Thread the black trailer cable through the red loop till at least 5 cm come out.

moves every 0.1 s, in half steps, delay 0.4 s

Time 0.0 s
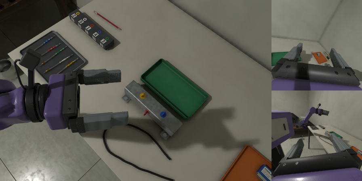C565 R507601152467508594589471534094e454569064 L497586289599507514515473405094e388645293

hold
L501504498501502503500
L503512499503504506500e492490502
L506526497507508513500e481480505
L512540495510514519500e480474507
L516554493512520527500
L518564492515522531500
L518572492516524537500
L518574492518524538500
L517572491518526538500
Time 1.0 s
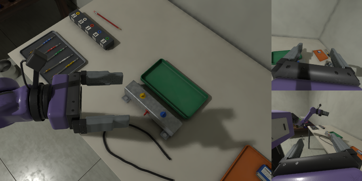C565 R507601152467508594589471534094e454569064 L498590289599513510513477404094e385642294

L516572493516526537460
L516572493516526537460
L515572494516524537460
L515572494518524538470
L513572493518524538500
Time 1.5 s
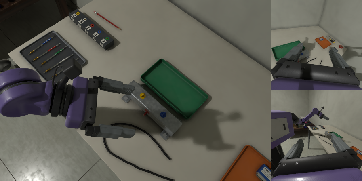C565 R507601152467508594590471534094e454569064 L502605287593538496499490400094e385636297

L513572493518524538500
L513572493518524538500
L514572496516524537500
L514572496516524537500
L515578497517524535500
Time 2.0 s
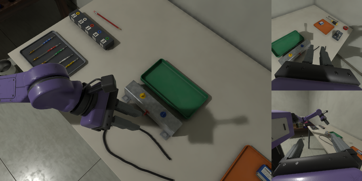C565 R507601152467508594590471534094e454569064 L505619286579560487484500401024e390626301

L518588496517524535500
L521598496516524534500
L524600495515520531500
L521586496512516523500
L515564497509512517500
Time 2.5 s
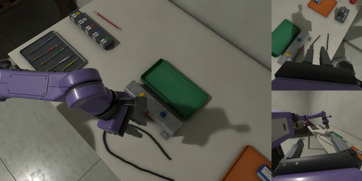C565 R507601152467508594590471534094e454569064 L509637285554582483463506407024e399616304

L510540499506508510500
L504520500
hold
hold
hold
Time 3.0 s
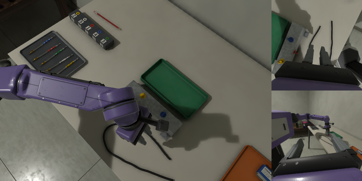C565 R507601152467508594590471534094e454569064 L513656284533593486449505414024e412607304

L503508506
L508518518500502500500
L515538531500504500500
L520552543500506500500
L517562539
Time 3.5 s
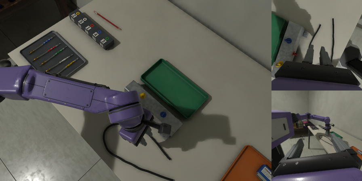C565 R507601152467508594589471534094e454569064 L514659284531594487447505415024e414606304

L515564531
L507558516501502498500
L503548506
L499534502
L499524502
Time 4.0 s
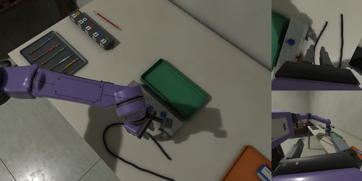C565 R507601152467508594590471534094e454569064 L517667290530594486445505417024e417606304

hold
hold
hold
L500502500500500500492
hold
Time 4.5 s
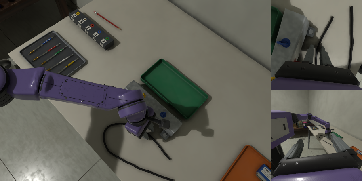C565 R507601152467508594589471534094e454569064 L518677292530594486444505417024e419606303

L500502500500500500493
hold
L500502500500500500497
hold
hold
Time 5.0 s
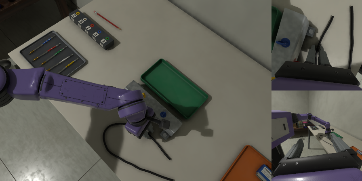C565 R507601152467508594589471534094e454569064 L518677292530594486444505417008e419606303

hold
L502504501500500500497
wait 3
L502496501502500497500
L501488503505500496500
L497476510511498492500
L489464517514498492500
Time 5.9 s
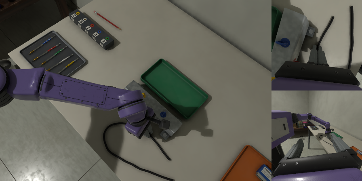C565 R507600152467508594589471534094e454569064 L518677292530594486444505417006e420606303

L474462531513496489500
L460468547510494490500
L444480563507492492500
L433488575503490495500
L427494581501490498500
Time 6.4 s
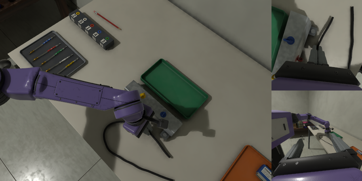C565 R507601152467508594589471534094e454569064 L517673294534594492445513417006e416607304

L424496583501488498500
L423496585501488498500
L423496585499488497500e434528484
L433496579499490497500
L445498570499490497500
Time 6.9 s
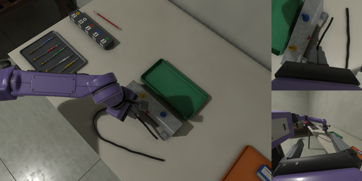C565 R507601152467508594589471534094e454569064 L504669309540592497451519415006e400616304

L468498553501492498500
L489498537
L506498522502496501500
L513498510
L511500504
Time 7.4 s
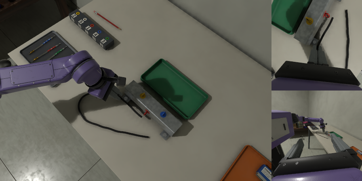C565 R507600152467508594589471534094e454569064 L489669326542591500459519411006e387622301

hold
hold
hold
L502498497
L506498494
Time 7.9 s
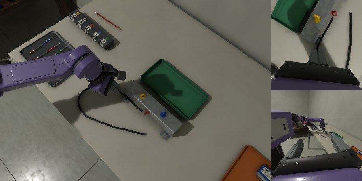C565 R507601152467508594590471534094e454569064 L490668330542591502461520410006e388622301

L512498491
L516498488
L518498485
L519500483
L523500479
L526502473
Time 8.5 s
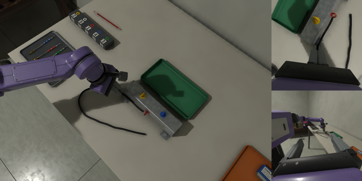C565 R507601152467508594589471534094e454569064 L491668329542591502461520410006e389621302

L531502469
L532502467
L534502468
L534502468499500497500
L534502468
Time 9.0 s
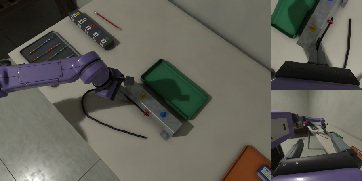C565 R507601152467508594589471534094e454569064 L496668324542591502461520410006e392620303

L531502469
L526502473500500500500
L521500479
L513500489
L506500494
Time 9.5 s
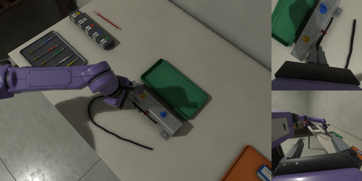C565 R507601152467508594589471534094e454569064 L504669317542591502461520410006e397617304

hold
hold
hold
L497500498500500500508
L496500495
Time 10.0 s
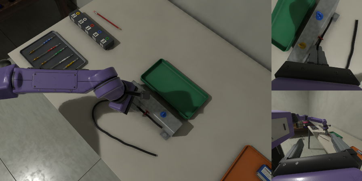C565 R507601152467508594589471534094e454569064 L507669314542591502461520410006e401615304

hold
L497498498
L497494498
L496488495
L491478491
L486468488
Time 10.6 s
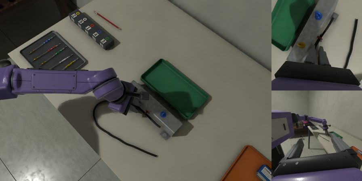C565 R507601152467508594589471534094e454569064 L507669313542591502461520410014e400615304

L478452481
L472440473500500500540
L464430466500500500540
L460424462500500500540
L460428462499500502540
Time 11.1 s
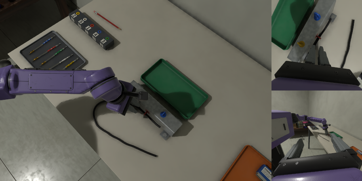C565 R507601152467508594589471534094e454569064 L505666312542591502461520410014e398616304

L464436466
L473452474
L481466480
L490482490
hold
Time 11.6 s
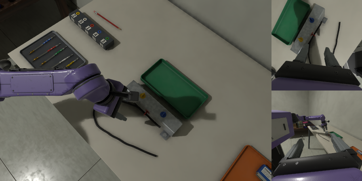C565 R507601152467508594589471534094e454569064 L498651305543590502461521410054e392619303

L498498499
hold
hold
hold
hold
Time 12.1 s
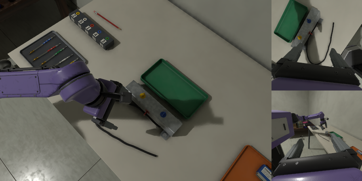C565 R507601152467508594589471534094e454569064 L494644301542591502461520410094e391620302

hold
hold
hold
hold
hold
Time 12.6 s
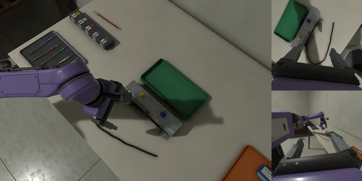C565 R507601152467508594589471534094e454569064 L494644301542591502461520410094e391620302

hold
hold
hold
hold
hold
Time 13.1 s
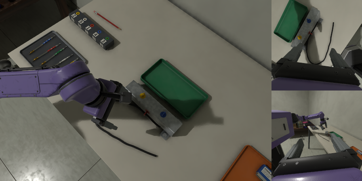C565 R507601152467508594589471534094e454569064 L494644301542591502461520410094e391620302

done
